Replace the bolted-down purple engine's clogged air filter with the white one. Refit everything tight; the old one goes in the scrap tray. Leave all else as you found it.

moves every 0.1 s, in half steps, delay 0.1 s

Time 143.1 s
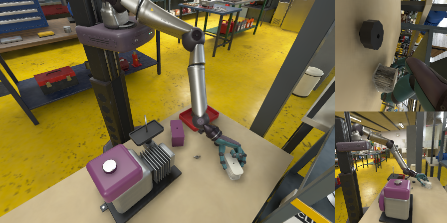C541 R573658345513557419599500516055t515508625i524579625m506578626r490540566l479539559e529557434

Rt500504500i500495500m500495500
Rt500504500i500495500m500494500
Rt500504500i500495500m500494500
Rt500505500i500495500m500494500
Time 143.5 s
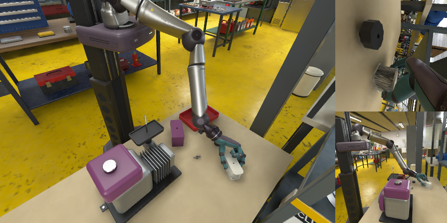C541 R573658345513557419599500516044t515513625i524573626m506572626r490540566l479539559e529557434

Rt500501500i500495500m500499500
Ri500494500
Rt500507499i500498499m500496498
Rt501516497i499495498m500492497r500500497l500501498
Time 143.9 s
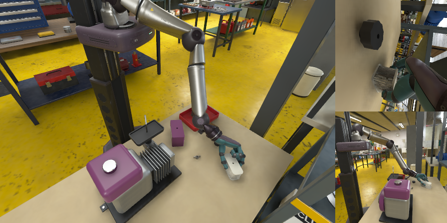C541 R573658345513557419599500516041t515513625i524568626m506570626r490540566l479539559e529557434

Rt502524495i499492497m499489496l501500497
Rt502524495i499490497r500500497l501500497
Ri499488497m499488496r500500497l501501497
R498496501r500500497l501500498
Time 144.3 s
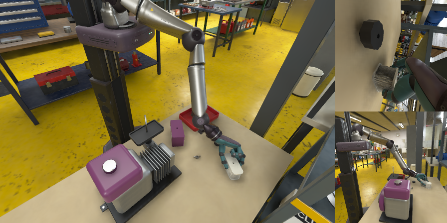C541 R573658345513557419599500516039t515516624i524569625m506569625r490540563l479539556e529557434

R498488501r500500497l500500498
R498478501t501523496r500500497l500500498
R498462501
R492448501500504500500r500501497l500501498
